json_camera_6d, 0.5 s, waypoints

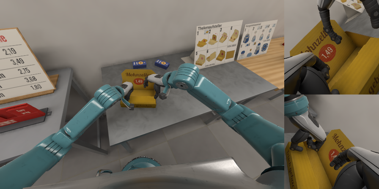R 46 -19 509, -14 56 82, -56 -72 40, 73, tips 15 4 125, 21 91 126, 4 93 125. L -70 4 556, 5 43 90, -27 88 -40, 6, tips 16 -20 106, 20 -42 64, 6 -40 64. Base. Camera 498, 0 -60 -80
{"right": {"position": [0.046, -0.019, 0.509], "rotation": [-0.815, 0.409, -0.411, -0.564, -0.724, 0.398], "gripper": 0.073, "thumb": [0.015, 0.004, 0.125], "index": [0.021, 0.091, 0.126], "middle": [0.004, 0.093, 0.125]}, "left": {"position": [-0.070, 0.004, 0.556], "rotation": [0.962, 0.220, -0.163, -0.268, 0.875, -0.402], "gripper": 0.006, "thumb": [0.016, -0.020, 0.106], "index": [0.020, -0.042, 0.064], "middle": [0.006, -0.040, 0.064]}, "base": [0.000, 0.000, 0.000]}

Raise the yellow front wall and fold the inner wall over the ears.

{"right": {"position": [0.035, 0.012, 0.495], "rotation": [-0.947, 0.077, -0.311, -0.224, -0.853, 0.471], "gripper": 0.037, "thumb": [0.015, 0.020, 0.125], "index": [0.021, 0.074, 0.125], "middle": [0.004, 0.075, 0.125]}, "left": {"position": [-0.070, 0.004, 0.557], "rotation": [0.962, 0.220, -0.163, -0.268, 0.876, -0.400], "gripper": 0.006, "thumb": [0.016, -0.020, 0.107], "index": [0.020, -0.041, 0.064], "middle": [0.006, -0.040, 0.064]}, "base": [0.000, 0.000, 0.000]}
